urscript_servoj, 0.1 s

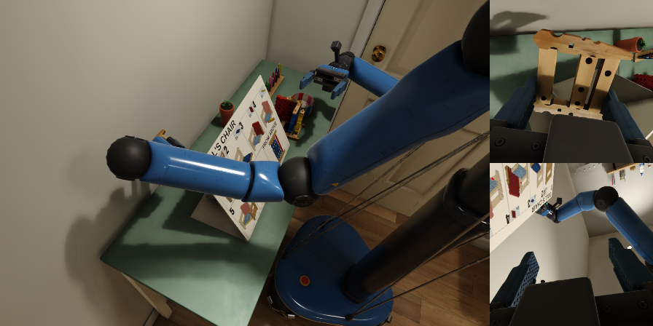R joints 10 -8 99 95 -101 101, 376 -47 268, -2 100 8, -99 -3 14, 94. L joints 39 26 81 40 -109 -27, 546 417 219, 31 -52 -79, -11 -85 52, 83. Torso joints 839. Base. Camera 151 667 784, 34 -52 -79, -79 -61 6
servoj([0.1787, -0.1377, 1.7334, 1.6605, -1.7648, 1.7557]) # right
rq_move(0) # right
servoj([0.6745, 0.4603, 1.4203, 0.6903, -1.8986, -0.4689]) # left
rq_move(29) # left
set_torso([0.839])
set_base([0.000, 0.000, 0.0000])

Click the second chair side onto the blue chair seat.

servoj([0.1775, -0.1366, 1.7285, 1.6649, -1.7680, 1.7566]) # right
servoj([0.6455, 0.4203, 1.5366, 0.8845, -1.9281, -0.4908]) # left
rq_move(56) # left
set_base([0.000, 0.000, 0.0002])
